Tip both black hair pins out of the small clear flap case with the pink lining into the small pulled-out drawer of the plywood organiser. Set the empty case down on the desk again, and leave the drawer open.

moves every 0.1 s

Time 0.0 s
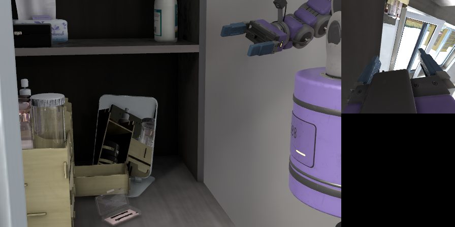C513 R543526558419507441556540427094e627473589

R500499499
R506498494502497499500
R515498486506493498500
R520495481510490498500
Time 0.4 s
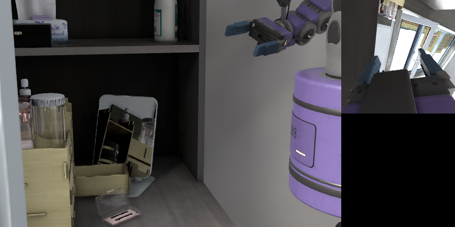C513 R547525554423512437561543434094e627470588

R521490479512488497500
R517484481514488497500
R513481481515487496500
R508480480514487496500
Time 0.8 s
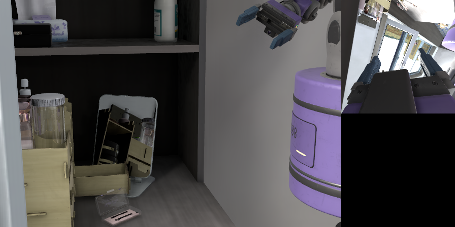C513 R554518546437529428574551456094e624452581

R502480479514487495500
R497480477513487495500
R492482473513488494500
R487486470513489494500
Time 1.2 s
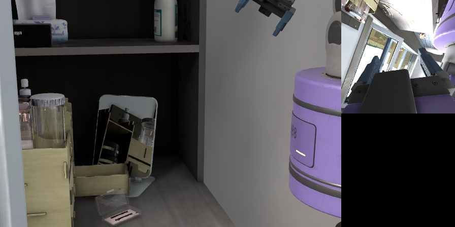C513 R551511536454549426584551481094e612433568

R484491467513488493500
R481497464512488493500
R478503461512489492500
R479509460512490492500
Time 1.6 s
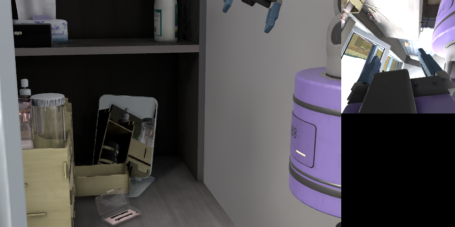C513 R543511520474567431591541505094e594421551

R480514463512491492500
R481519465512491492500
R480525470513492492500
R478529476514492492500
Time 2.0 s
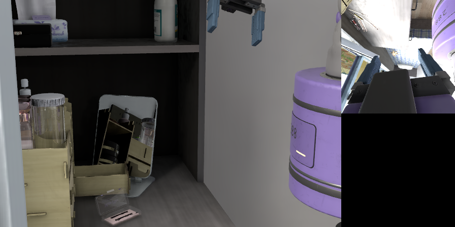C513 R534520506492582443593527525094e573418536

R473532484515492493500
R468535489515491493500
R463536496514492495500
R462537499512492496500
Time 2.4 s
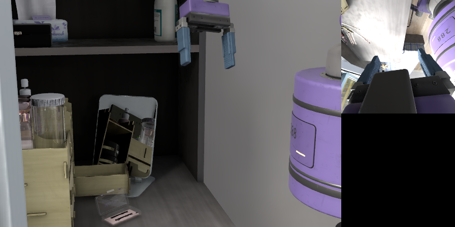C513 R519536502507592461590510542094e547424521

R463537499509492497500
R462538500508492497500
R464540500506492497500
R465542500504492498500
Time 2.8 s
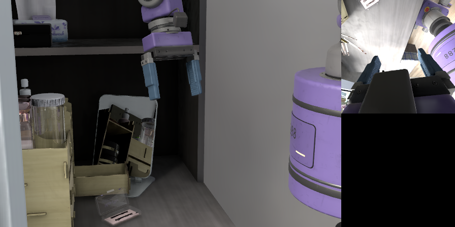C513 R503553501518595473584500554094e523438512

R467543500502492498500
R471545501501492498500
R472546500500493498500
R475548500498493499500
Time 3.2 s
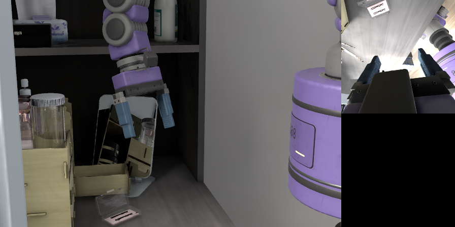C513 R490572501526594477577495564094e504457510

R477550500497494499500
R479549500496495499500
R482546500495495499500
R487540501495497500500
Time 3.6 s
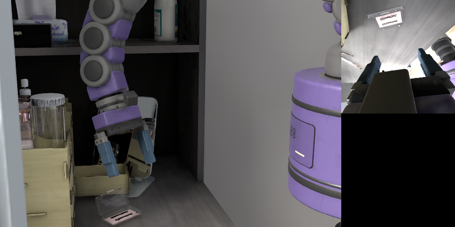C513 R481593500531591474571497571094e492479514

R490533501496498501500
R494523501497499501500
hold
R501503502
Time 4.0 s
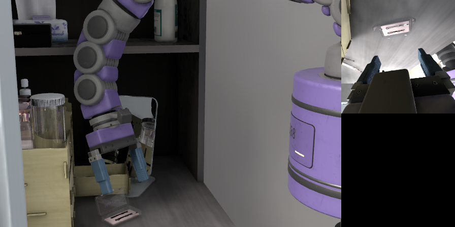C513 R478600500531591471570499572094e489490517

hold
hold
hold
hold
R502498500
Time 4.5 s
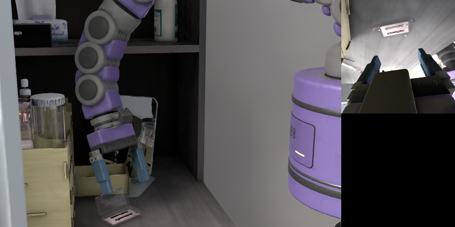C513 R479601500530591471570499572094e489490518

hold
hold
hold
R500508501
R500517501
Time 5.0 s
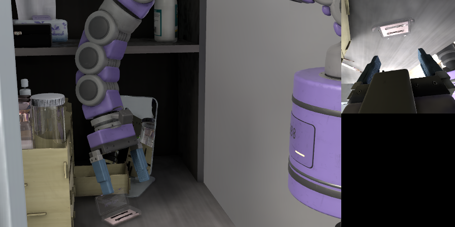C513 R479601500530591471570500572094e489492518

R500523502499501500500
R499522502
R499518502
R500513501
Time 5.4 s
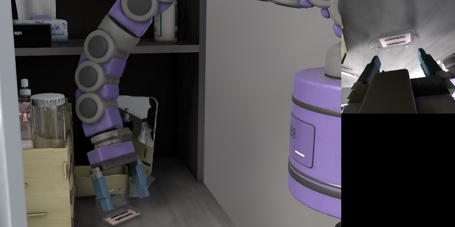C513 R478612501531590470570500571094e487501520

R500506500
hold
hold
hold
hold
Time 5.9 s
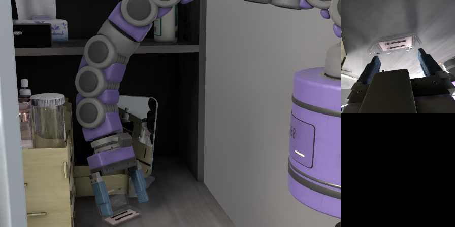C513 R478614501530590470570500571094e487503520

hold
R500498499
hold
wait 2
R500502502
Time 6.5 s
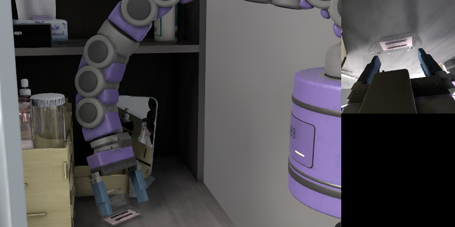C513 R478614501530590470570500571094e487503520

R499506503
R499509502
R500510501
R501508500
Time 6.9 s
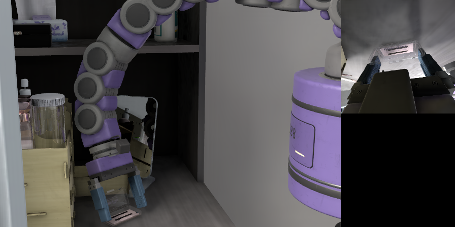C513 R477618502531590470570500571094e486507521

R501505500
R501502499
hold
R500498500500500501460
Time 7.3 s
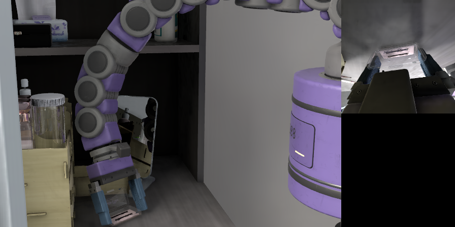C513 R477619502530590470570500571094e486509521

R500498500500500501460
R501499500500500500460
R501499500500500500460
R501499500500500500490
R501499499500500500490
R501498499500500500490
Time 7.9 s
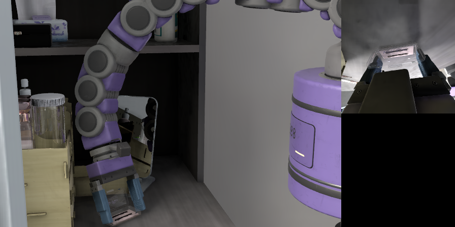C513 R477619502530591470571501571085e486508521

R502491499
R501484500
R502479500
R502479500
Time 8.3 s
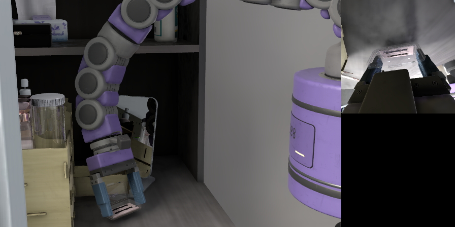C513 R477614502529591470571501571085e487503521

R500485500
hold
hold
hold
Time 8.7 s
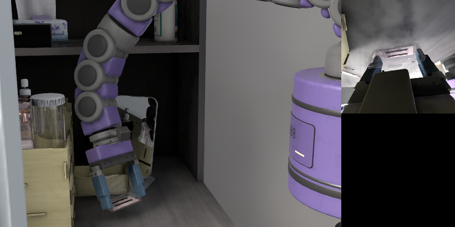C513 R477611502530590470570500571085e487500521

R504493506504499504500
R507487513508497507500
R507484517510495509500
R502485519510494510500
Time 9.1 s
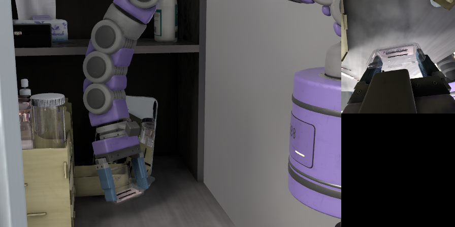C513 R479608506524594477569501573085e490492518

R497486521510492511500
R490485522510490512500
R487487521510489512500
R482488520510489512500
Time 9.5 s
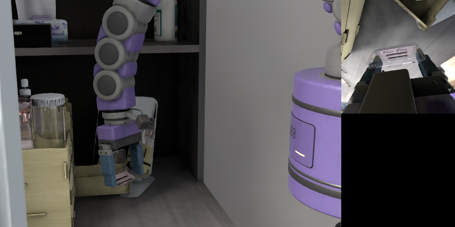C513 R475602516507600494557501582085e494483514

R478489520510490513500
R478491521509490514500
R479493521509492516500
R480493520509494517500
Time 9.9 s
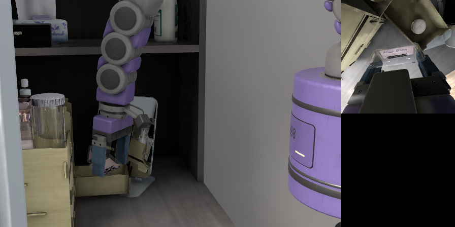C513 R465598525487599506545501589085e497480513

R483494519509497517500
R487496518509500517500
R491496517509503517500
R494496515509505517500
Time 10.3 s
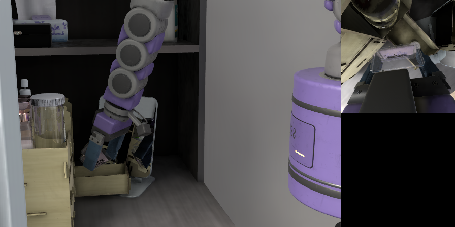C513 R459597531466593515543501590085e499481512

R497498514510506517500
R497498513510507516500
R500499513510507515500
R501499512510507515500
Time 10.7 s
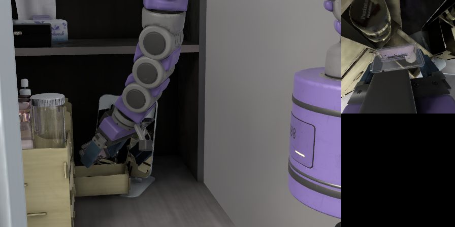C513 R457597538446578532552500585085e501489504

R500499510511507516500
R500499509511507516500
R500499509512505516500
R499500508512503515500
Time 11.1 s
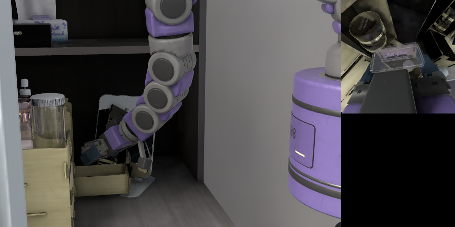C513 R457597542435558548560501580085e501502497

R497499506512501515500
R496498505512499516500e497538503
R496497503512497516500
R495494502512496516500
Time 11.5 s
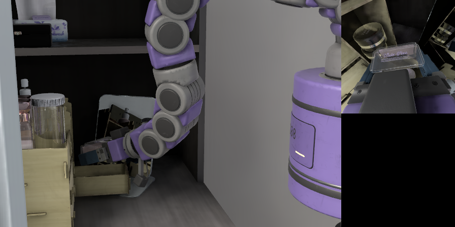C513 R454597545424534556559500581085e500517497

R495492500511495515500
R496490500510496515500
R497489499509496514500
R498487499508497513500
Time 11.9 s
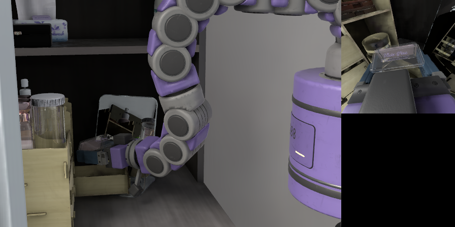C513 R452593545416510554554500584085e502530498

R500488499507498511500
R500489499506499510500
R500490499506499509500
R501491499505499507500
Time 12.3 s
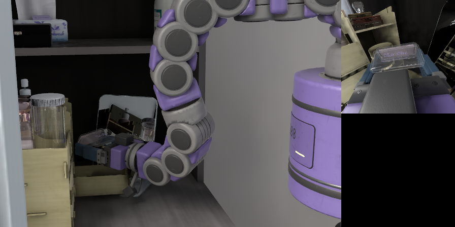C513 R451590545415494553553500585085e503537498

R501494499503500504500
R501496499501500502500
hold
hold
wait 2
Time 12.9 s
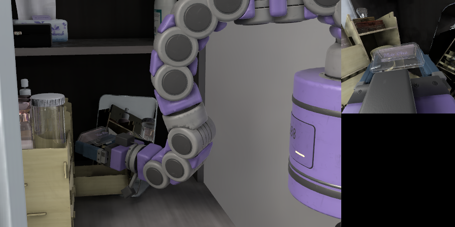C513 R451588545415488552552500585085e503539498

R501505501497500495500
R501512501493500489500
R502513500491500486500
R504513499490500484500
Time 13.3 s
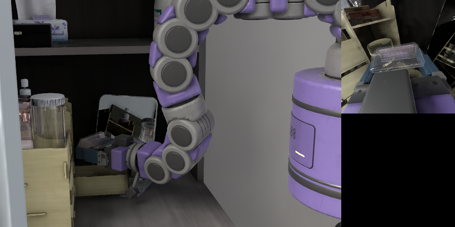C513 R452592545415503552552500585085e502534499

R505511497490500484500
R507509496490501484500
R508505494490501484500
R511503492489500484500
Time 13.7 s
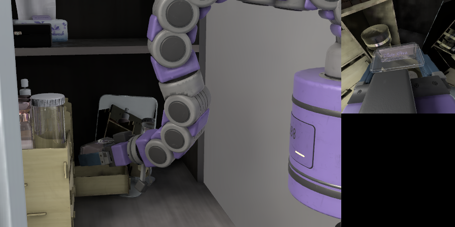C513 R454597543419530550553500585085e502520498

R514500491489500484500
R516499490490500483500
R517498489490499483500
R520498489490499483500
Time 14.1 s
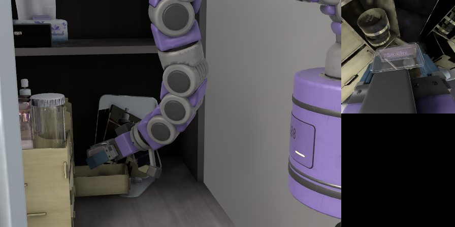C513 R461597538429555543552500585085e503504497

R521498489490499484500
R521500488490498484500
R520501488490498483500
R520502488490499483500
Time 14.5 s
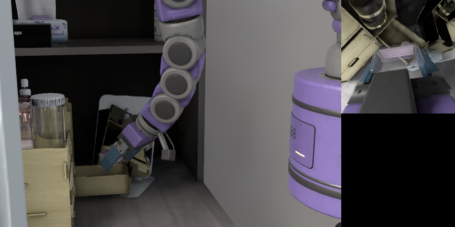C513 R470598533444576532550500587085e505491500

R519504487490499483500
R518506486490499484500
R517509484490500484500
R516512483490500483500
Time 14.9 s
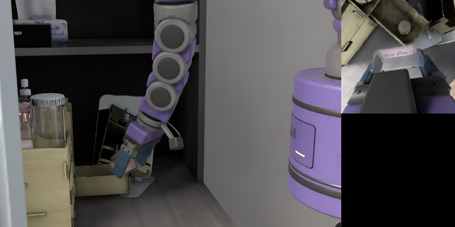C513 R478601527464591521550500587085e504484505

R514513483490501483500
R511512483490502484500
R509511482489503484500
R507510482489503484500
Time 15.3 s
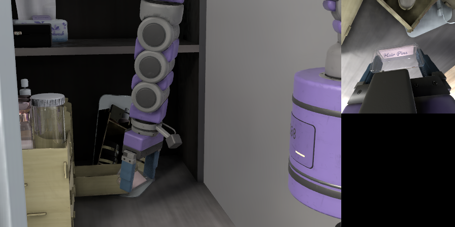C513 R483607520488599508552499585085e500484509

R505509482489503485500
R503509482489504485500
R502508482489504485500
R499506482488504486500
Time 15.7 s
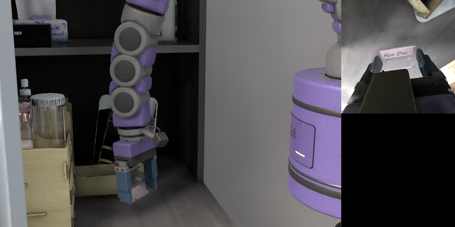C513 R484611512511599494556499583085e494490513

R500508482488504486500
R499509484489504487500
R499511486491504489500
R499512489493503492500
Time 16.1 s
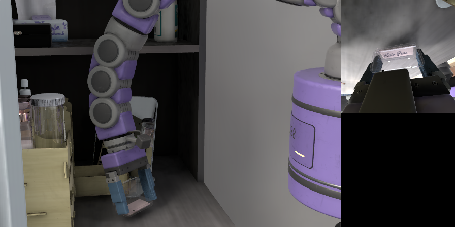C513 R484615505529593478561500579085e488500518

R500511493495502496500
R500508497498501499500
R501504499
R501501499500500500500
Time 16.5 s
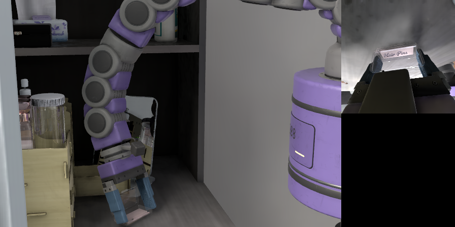C513 R484619504533591473563500578085e487506519

hold
hold
R501500500500500500510
hold
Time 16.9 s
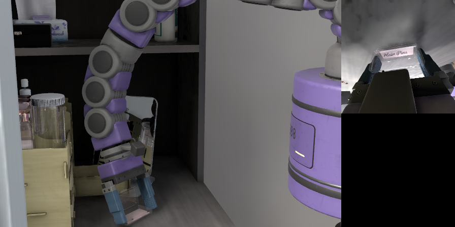C513 R484619504533591473563500578094e487506519

hold
hold
R500493500
R500483500
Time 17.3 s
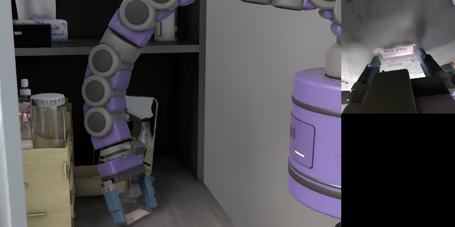C513 R484618504533591473563500578094e487506519

R503471500
R506462500
R513458500
R522456500
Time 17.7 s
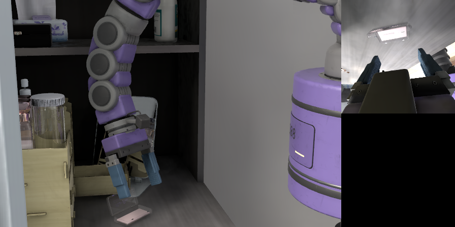C513 R488602504532591473563501578094e490491519

R532460499
R537466498
R536474497
R532481498
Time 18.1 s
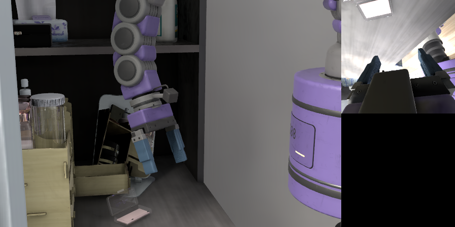C513 R502589503532591473563501578094e499475520

R523487498
R511494499
hold
hold
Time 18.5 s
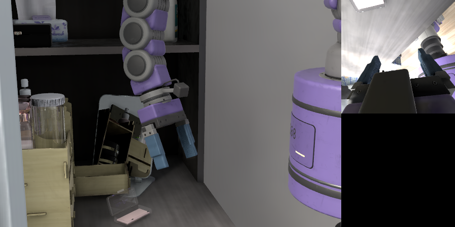C513 R506587503533591473563501578094e502471520

hold
hold
hold
hold
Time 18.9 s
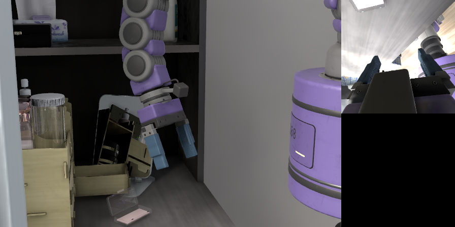C513 R506587503533591473563500578094e502471520

hold
hold
hold
hold
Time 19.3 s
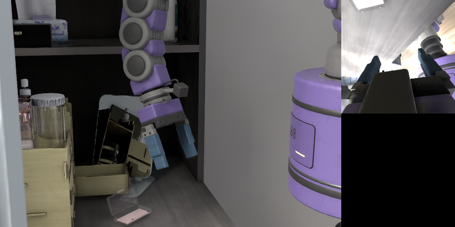C513 R506587503533591473563500578094e502471520

done
